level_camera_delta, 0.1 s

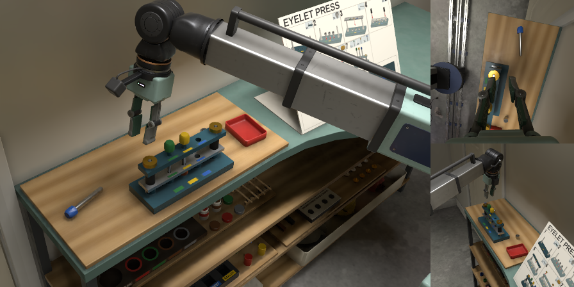R -99 657 770, -14 97 -20, -82 0 58, 26. Camera 842, 5 66 75, 100 -7 0

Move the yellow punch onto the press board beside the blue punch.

R540492523479501514500
